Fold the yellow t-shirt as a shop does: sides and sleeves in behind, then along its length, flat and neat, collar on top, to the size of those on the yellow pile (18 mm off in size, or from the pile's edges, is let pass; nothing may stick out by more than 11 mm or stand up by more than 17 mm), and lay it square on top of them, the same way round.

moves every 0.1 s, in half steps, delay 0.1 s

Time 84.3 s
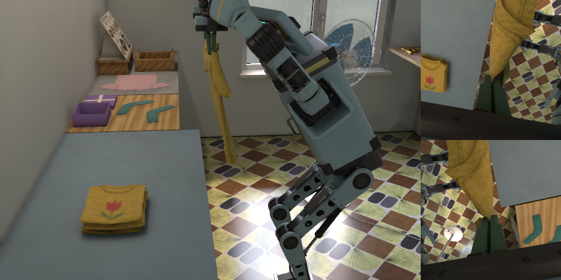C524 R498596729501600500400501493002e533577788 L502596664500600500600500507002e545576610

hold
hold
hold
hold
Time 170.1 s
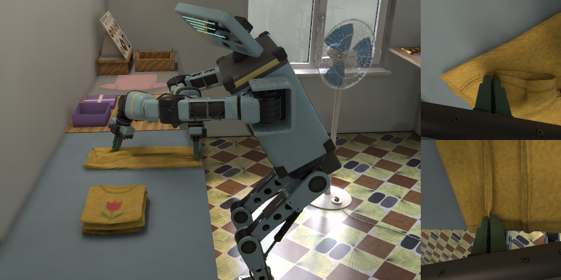C524 R487710683503594466494534594002e465662777 L399709702467594498571523434003e467642646

R500500500498502500510 L500500500500500500504
R500498500498502500517 L500500500500500500516
L498498500
R500492502500500500503 L500490500500500500504
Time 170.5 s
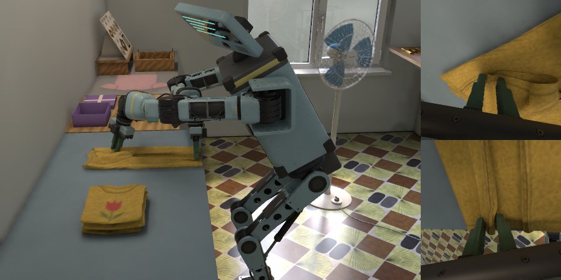C524 R487710683502594465494535594019e465662777 L399709702467594498571523434019e467642646

R498466508 L504466498
R496442514 L508442494
R496438520502496502500e490454514 L512436488500496498500
R497444526504490504503e492454516 L518442484502490496503
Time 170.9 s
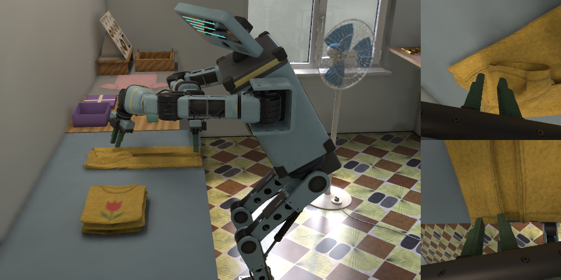C524 R486701685502594465494535594022e464658779 L400700701467594498571524434022e467638644

R493456530504480506500e497458522 L521456475504484496500
R491468536506472506500 L525468465506480494500
R489474540508470508500 L529474453506476492500e499472448
R487478544508470508500 L531476445506476492500e502474438
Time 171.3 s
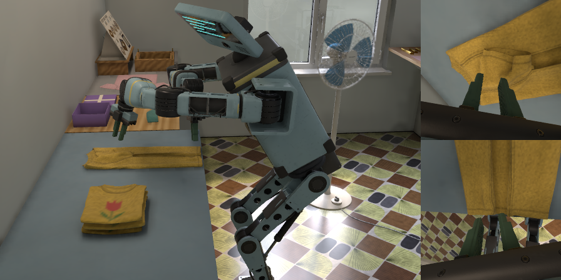C524 R485692692503595469478531593025e464649783 L405691695471596498580523444025e466632635

R487482546508470508500 L535478441506476492500
R487484548508470508503 L536480437506476492503
R485486548508470508500 L536484435506478492500
R485486548508472508500 L536486433506478494500
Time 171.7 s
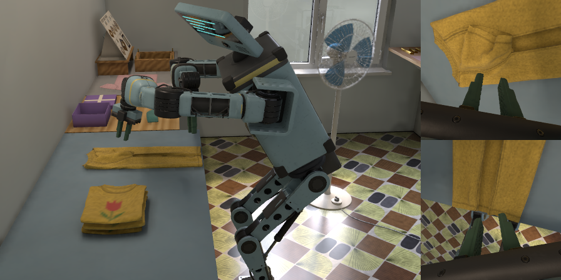C524 R482688703503597476455523586028e466644791 L413686682477597497590520461028e467627621

R485488546508472506500 L538488433506478494500
R483492548508472508500 L540490435506478492500
R483494548508470508500 L540494437506476492500
R485496546508470508503 L541496441506476492500
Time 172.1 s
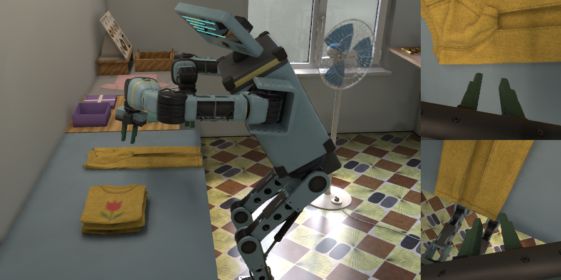C524 R478686713502598482436515576028e470640799 L421684667482598498596517477028e471626605

R485498544506470506500 L541496445506480492503
R487500542506470506500 L541498449504486492504
R487500542506468504500 L541500453502490494500
R487500540506468502503 L541502455500492494500e529494453
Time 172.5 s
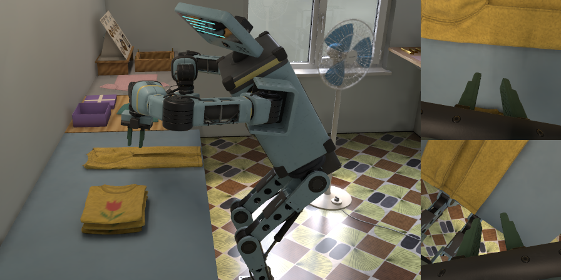C524 R475686723501599487420509559031e475639807 L430683656487599500599513491032e476626592

R487500540506468502500 L543502457500492492500
R487500540506468504500 L543500457500492492503
R487500538506468504500 L545500459500494494500
R487500536506468502503 L545500459502494494500
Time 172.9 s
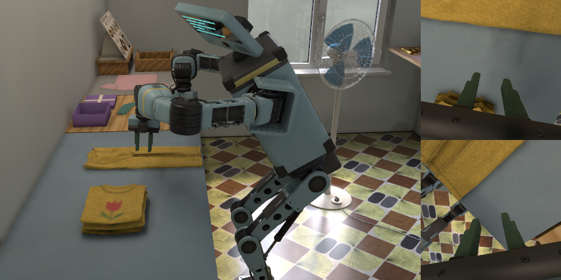C524 R472686732502600491408505538034e480639813 L440683646492600499600508497035e483625582

R487500538506468502500e521490521 L545500461502492494500
R487500536506468504500 L547500463500492494503
R487500536506468504500 L549500465500492494500
R487500534504470502500 L547500465502494494500
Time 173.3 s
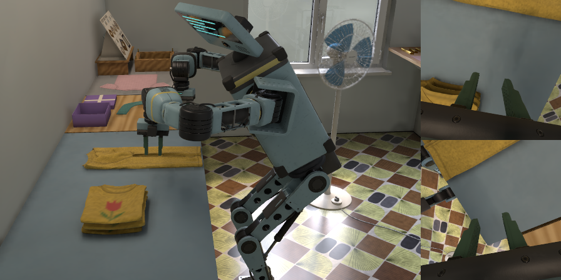C524 R469686740501600496401502515037e484637818 L450683638496600500600504502038e490626573

R489500530504474502500 L539500471502494494500
R493500524504480502503 L531500479500496494500
R494500516502486502500 L522500485
R496500508502492502500 L514500492500498498500
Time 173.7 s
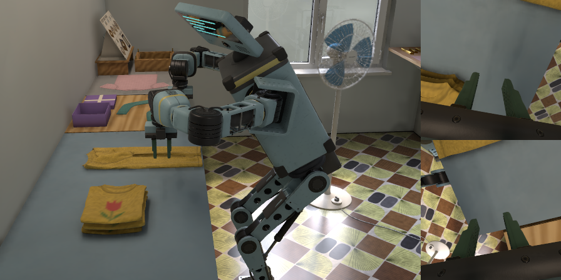C524 R468686746500600499400500498040e488637821 L457683632499600500600501506038e497627567

R498500504502496500500
hold
R500500500
hold
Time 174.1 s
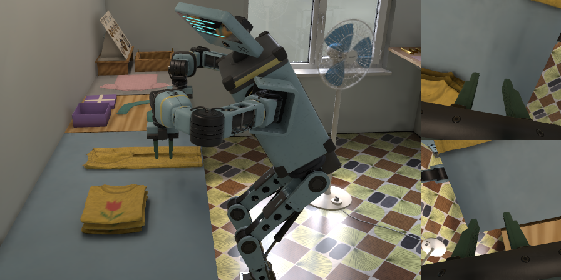C524 R467686747500600500400500494040e489637822 L459683631500600500600500507038e499627565

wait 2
B496499500
B484497500
B470496500
B462495501
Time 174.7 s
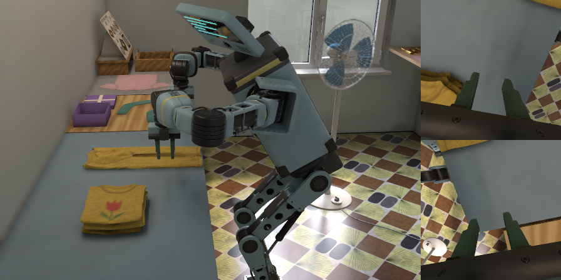C524 R470686748501600500400501494040e491637822 L462684632501600500600499507038e501627566

B466495501
B480496500
hold
L490506498
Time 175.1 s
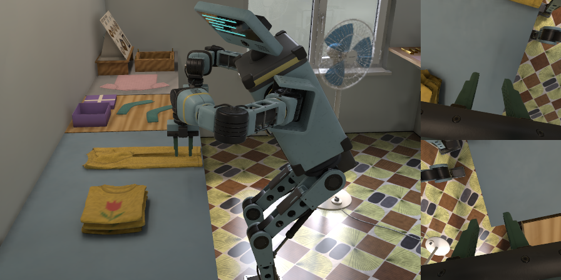C524 R484685751500600500400500494040e504637825 L476683635500600500600500507038e515627569

hold
hold
hold
hold
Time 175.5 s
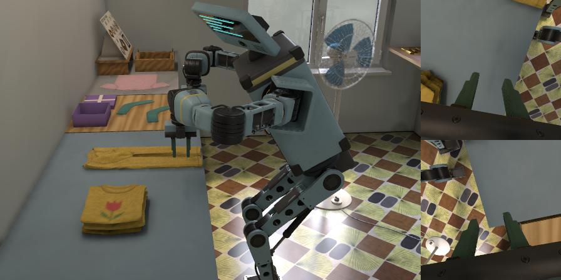C524 R483686750500600500400500494040e504637825 L475683635500600500600500507038e514627569

hold
hold
hold
R500502496 L502502504
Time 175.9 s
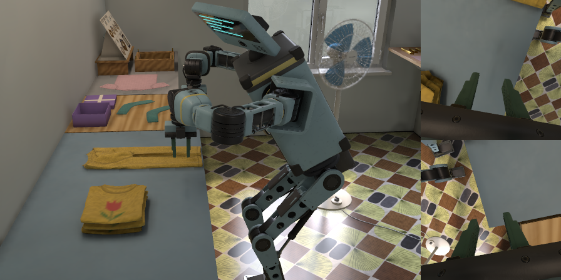C524 R482686750500600500400500494040e504637825 L475683635500600500600500507038e514627569

R500504490498500502500 L506504510500500502500
R501508478 L510508520502500504500
R503512470496500504497 L515510528504500504500
R501516462496500506500 L519512534504500504500
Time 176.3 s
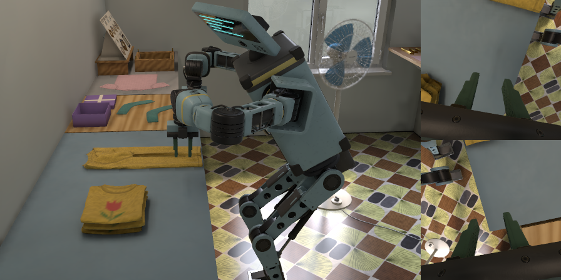C524 R483687747499600499400499494040e502638824 L476684638498600501600502507038e514628569

R501518460496500506500 L521516539504500506497
R503518458496500506500 L521518541504500508500
R505518458494500506500 L519518542504500508500
R505518458494500506500 L519518542504500506500
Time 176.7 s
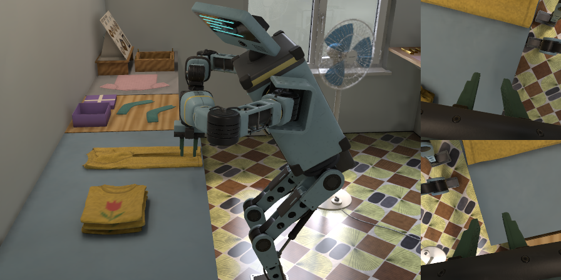C524 R483691738494600496400494494037e497640818 L480688646493600504600506507035e511629572

R503518458494500506497 L517518542504502506500e478504519
R503516458494498506500 L515518542506502508500e480504518
R505518460496498506500 L515518542504500508497
R505518460498500506500 L515520544502500506500
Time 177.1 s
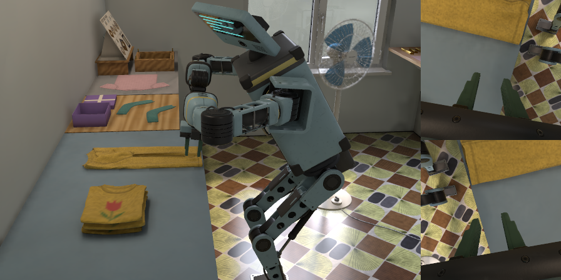C524 R484695729490599491401489494034e492644812 L484692655488599507599511507033e506631576

R505516462498500506500e477508467 L513520542502500504500
R505514462498500504500e477504465 L513518542502500504500
R505512462498500504500 L513518544500500504500
R505514464500500504500 L511520544500500504500
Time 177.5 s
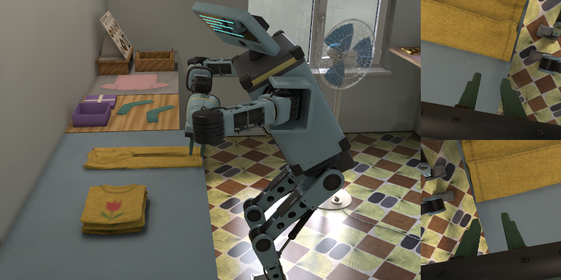C524 R485698720486599490401486494034e487646804 L487696665485599508599514507032e500633583

R507516466500500506497 L509522540500500506500
R507522470 L507528536500500506500
R505526474498500504500 L507532532500500504500e479518537
R504530480 L505536522e487518526
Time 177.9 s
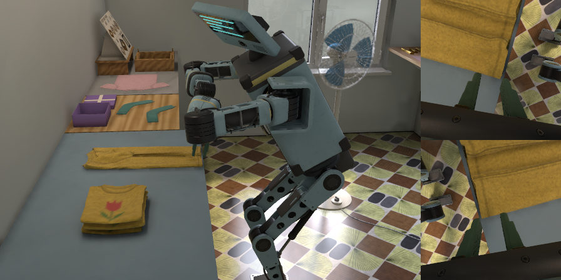C524 R487702713483598490402482494031e483649796 L489702673481598507598518507032e493637592

R504532488500500502500 L502534512500500502500
R502526496 L500524504
R500516498 L500514502
L500506500
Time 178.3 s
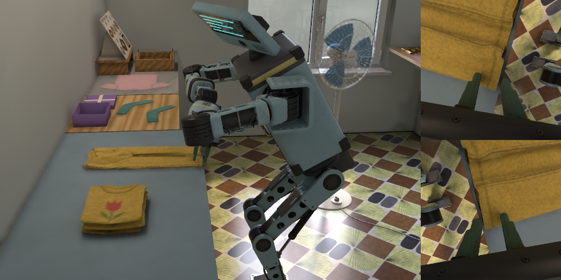C524 R487708711481598490402481494031e482653793 L490708676480598507598519507032e491641596

L500502500
R500500500
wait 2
R500502500 L498502500
R500504500 L498504500
R500506500 L498506500
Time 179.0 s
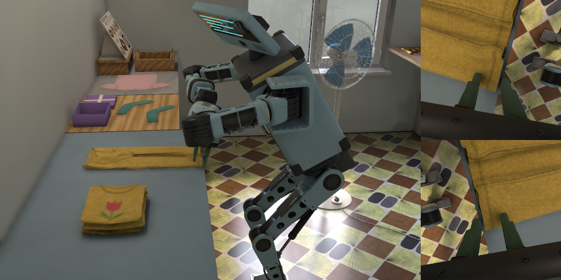C524 R487709711481598490402481494031e483654792 L489709676480598507598519507032e491642596

R500506500 L498506500
R500506500 L498506500
R500504500500502500500 L498506500
hold
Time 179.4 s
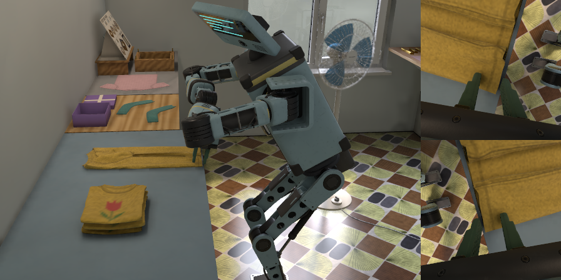C524 R487710711481598490402481494031e483655793 L489710676480598507598519507032e491643596

hold
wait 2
L500502500
hold
L500504500
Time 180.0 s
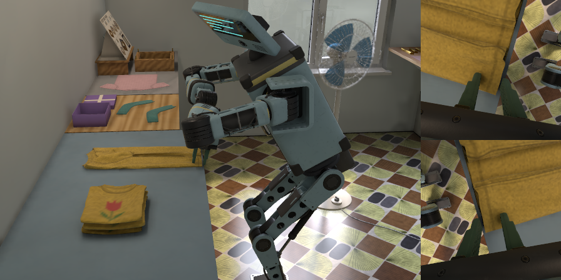C524 R487710711481598490402481495031e483655792 L489711676480598507598519507032e491643596

L500504502
L500504502
L498504500
hold
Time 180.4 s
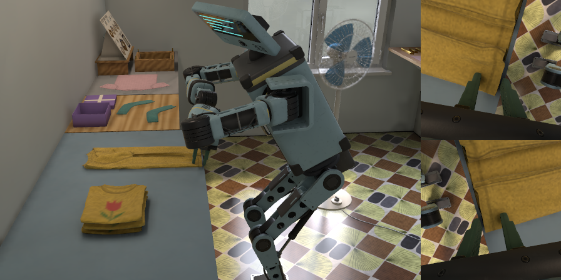C524 R487710711481598490402481495031e483655792 L489711676480598507598519507032e491644597

L500504500
L500504500
L500500500
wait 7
R500502500
R500504500
R500504500
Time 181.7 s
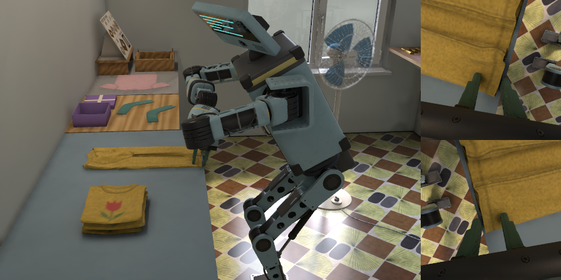C524 R487710711481598490402481495031e483655792 L489712676480598507598519507032e491644597

R500504500
R500504500
R500504500
R500504500
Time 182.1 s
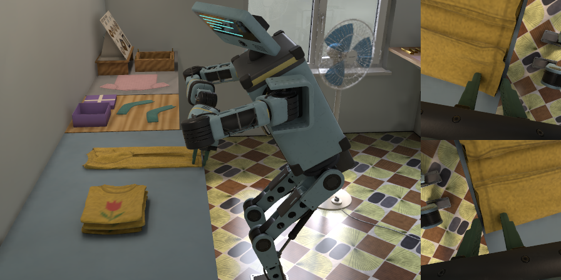C524 R487711711481598490402481495031e483655792 L489712676480598507598519507032e491644597

hold
R500502500
R500504500
R500504500
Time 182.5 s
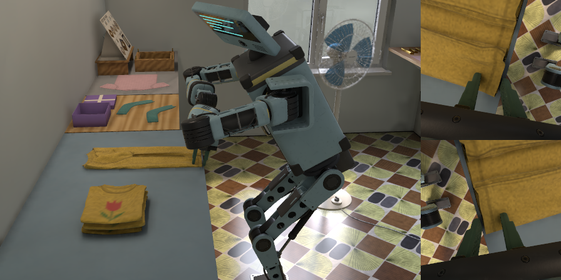C524 R487712711481598490402481495031e483656792 L489712676480598507598519507032e491644597

R500504500
hold
R500500500
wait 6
R500502500 L500502500
R498504500500500500497 L498504500500500500496
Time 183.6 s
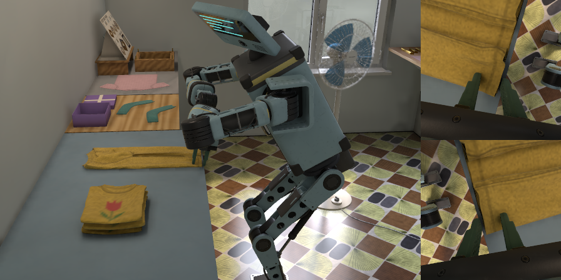C524 R487712711481598490402481495031e483656792 L489712676480598507598519507032e491644597

hold
R494504498500500502497 L496506500500500502494
L494504500
R492504498500500502497 L492504500500500502497
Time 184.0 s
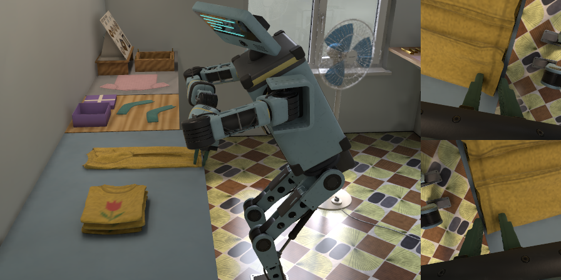C524 R488712711481598491402481495026e483656792 L489712676480598507598519507025e491644597

hold
R490502498498500504496 L490504500500500504497
hold
R492504500500502504497 L490502498500498504496
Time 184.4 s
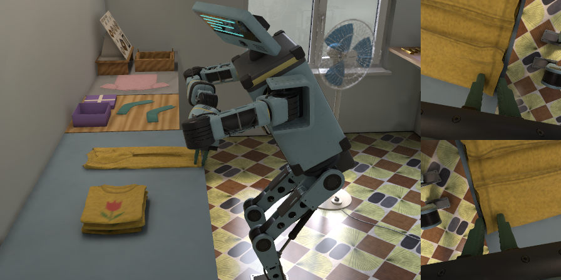C524 R487712711480598490402480495021e483656792 L489712676480598507598520506021e491644597

R492504500 L488502498500498504500
R490504500500500504496 L494502500500500504497
R490502500498500504500 L494504500
R490502500498500504496 L496504500500500502497
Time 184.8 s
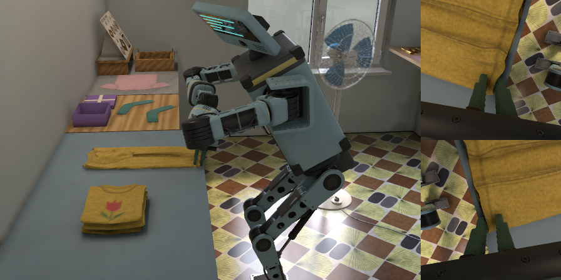C524 R487712711479597491402479495016e483656792 L488712676477597507597522507014e491644597

hold
R496502500500500502497 L496502500500500502497
hold
R496504500500500502497 L498502500500500502497
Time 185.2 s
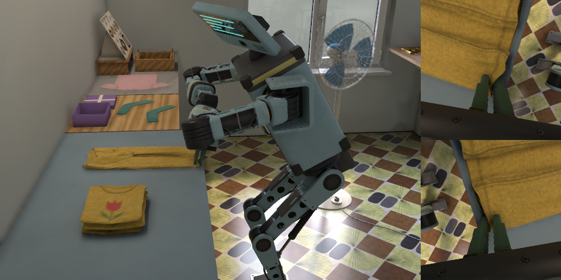C524 R486712711478597490403477495009e483656792 L487712676477597507597523507009e491644597

L496504500
R500504500500500502500 L498504500500500502503
R498504498
R498504498500500500497 L498504500500500500497
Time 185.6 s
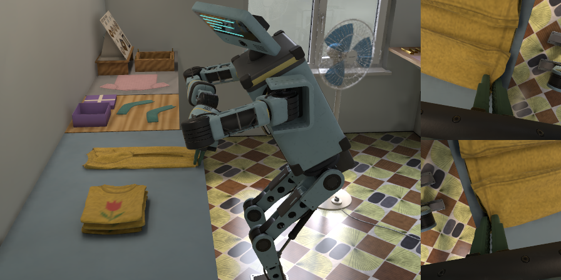C524 R485712711476597490403475495005e483656792 L487712676475597507597525507006e491644597

R498504500500500500500 L498504500500500500500
R498504500500500502500 L498504498500500502500
L498504498
hold
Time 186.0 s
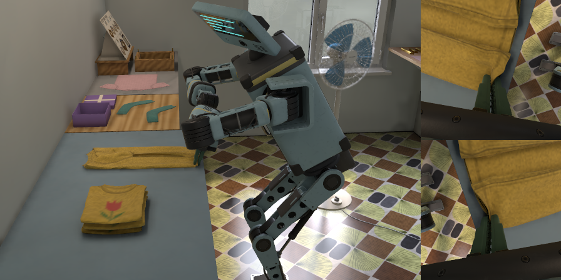C524 R485712710475596490403474495004e483656792 L486712676474596507596526507004e491644597

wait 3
R498502500 L498500500
R496496500 L496496500
R494488500 L494488498
R492480500 L492478498
R488472498 L488472498
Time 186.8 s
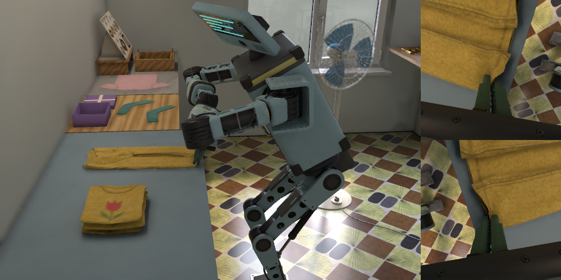C524 R484711710475596490403474495004e483655792 L485711676474596507596526507004e491644597

R484470498500500498500 L484470500500500498500
R480472498 L480470500500500496500
R478472501500500498500 L478472499
R476474501500500498500 L478474499500500498500
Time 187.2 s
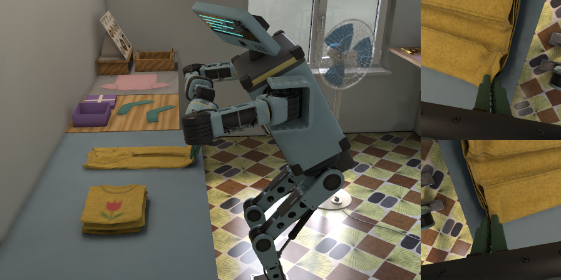C524 R481705710476597490403475495004e482652793 L482704676475597507597524507004e491639596

R476474499500500496500 L476476499500500496500
R476476499 L474476499
R474476499500500498500 L474478499500500498500
R474476501502500498500 L476476499500500496500
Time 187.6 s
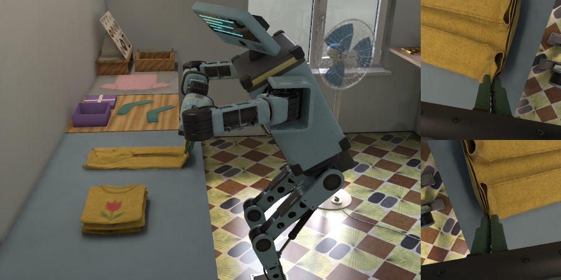C524 R476699710478597490403478495004e482648793 L477699675477597507597522507004e491636595

R474476501502500496500 L474476499500500496500
R474476499500500496500 L474476499500500496500
R476476499500500494500 L476476499500500494500
R476476499500500494500 L476476499500500494500e498484506
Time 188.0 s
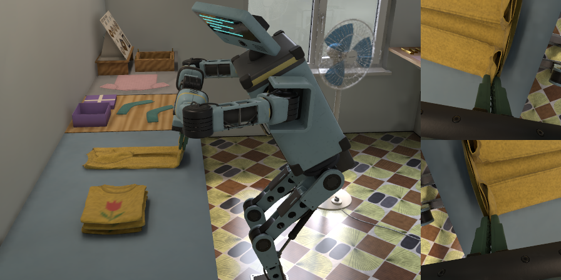C524 R470694710481598490402481495004e481645793 L471694675480598507598519507004e492633595

R474478499500500494500 L474478499500500494500e498484504
R474478499500500494500 L474478501500500494500e498486504
R474478499500500494500 L474478499500500494500e498490504
R474478499500500496500 L472478499500500494500e498488504
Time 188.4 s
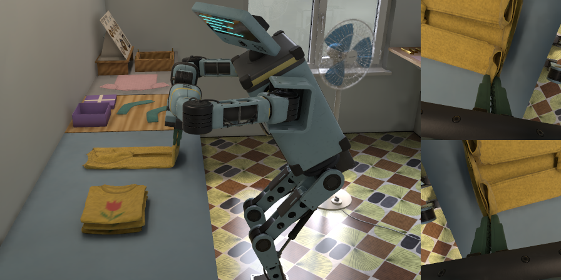C524 R465689710486599490401486495004e480642792 L466689675485599507599514507004e491630596

R474478499502500496500 L474482499500500494500
R474480499502500496500 L476482501500500496500
R478486499500500496500 L480484500500500496500
R486490500500500496500 L484488498
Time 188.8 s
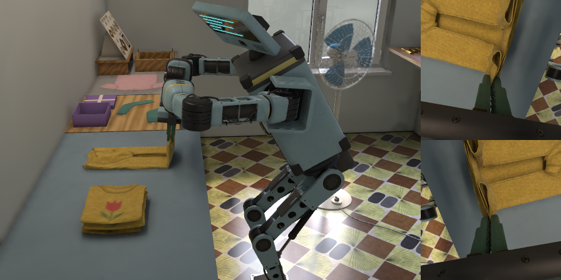C524 R459684710490599491401489495003e479639790 L460684675489599508599510507004e490628598

R492492500 L490494498500500498500
L496498500
hold
R500500500
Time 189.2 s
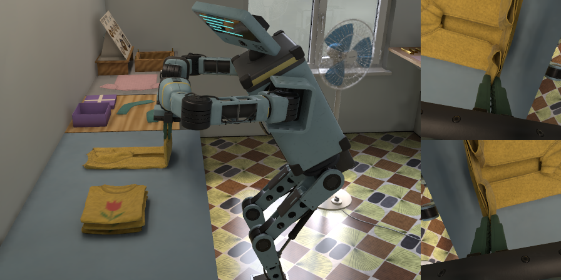C524 R457682709491599491401491495003e479639790 L458682675491599508599509507004e490628598

hold
B501500500
B508500500
B520500500
B535499501
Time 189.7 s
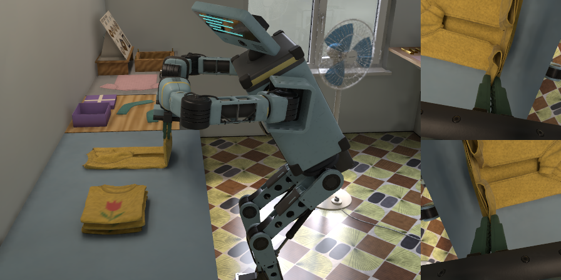C524 R456682709491599491401490495003e478639790 L457682675490599508599509507004e489628598

R492504500500500498500 B547499501
B556499501
R496502500 B560499501
B560499501
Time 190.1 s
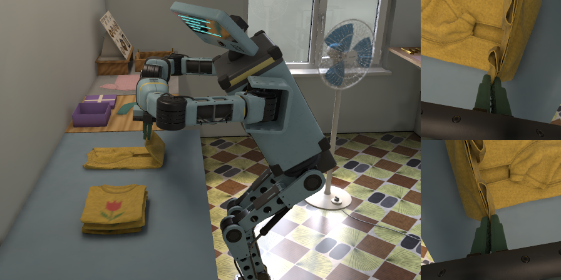C524 R437682708491599491401491495003e459639789 L438682674491599508599509507004e470628597

B556499501
B549499501
B538499501
B525499501
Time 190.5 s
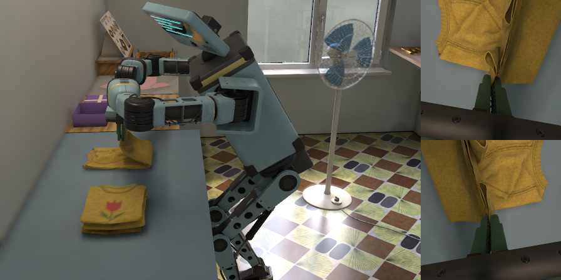C524 R412683707492599491401491494003e434639787 L413683672491599508599508508004e446628596

B510500500
L506496500
hold
hold
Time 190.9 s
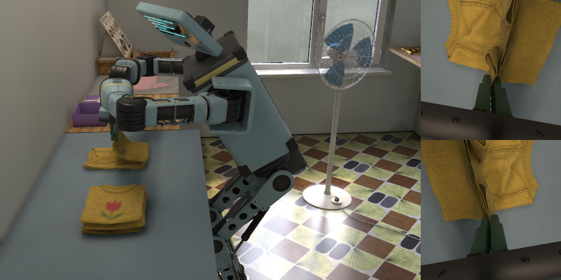C524 R405682706492599491401491494003e427639787 L407683672491599508599508508004e440628596

hold
hold
hold
hold
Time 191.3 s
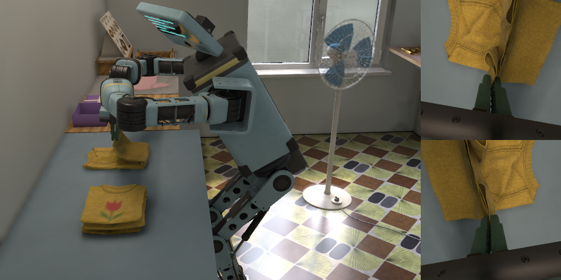C524 R406682706492599491401491494003e428639787 L407682672491599508599509508004e440627596

R498500500 L498500500
R492500500500500498500 L494500500500500498500
R486500500500500494500 L488500500500500494500
R482500500500500492500 L482502500500500492500
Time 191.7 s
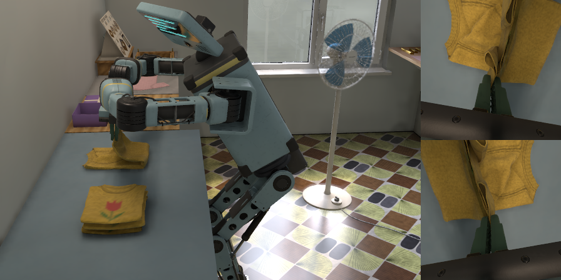C524 R405682706492599491401491494003e428639787 L407682672491599508599508508004e440628596

R476502501502500492500 L478502501502502492500
R472504501502500490500 L478502503502502490500
R472504499500500490500 L476502501500500490500
R472504499500498490500 L474504501500500488500
